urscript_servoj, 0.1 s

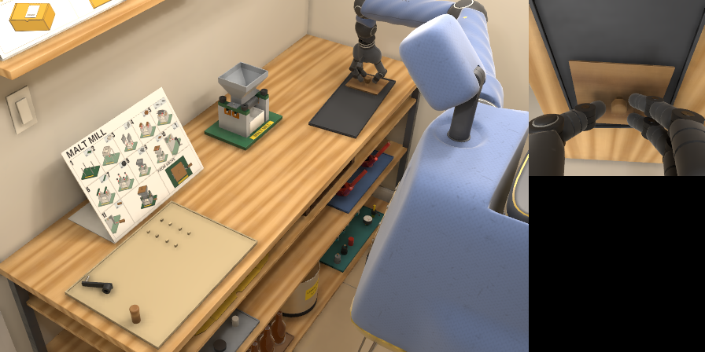R joints 105 74 -124 59 -69 -6 77, 644 -1045 49, 0 -34 -94, 100 0 0, 31, tips 0 -27 176, 15 26 178, -15 26 178. Torso joints 665. Base. Camera -147 1031 1297, 41 -67 -63, -85 -53 1
servoj([1.8280, 1.2898, -2.1661, 1.0368, -1.2127, -0.1118, 1.3374])
rq_move(204)
set_thumb([0.000, -0.027, 0.176])
set_index([0.015, 0.026, 0.178])
set_middle([-0.015, 0.026, 0.178])
set_torso([0.665])
set_base([0.000, 0.000, 0.0000])

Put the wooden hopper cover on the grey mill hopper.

rq_move(219)
set_thumb([0.000, -0.022, 0.176])
set_index([0.015, 0.022, 0.178])
set_middle([-0.015, 0.022, 0.178])
set_base([0.000, 0.000, 0.0003])
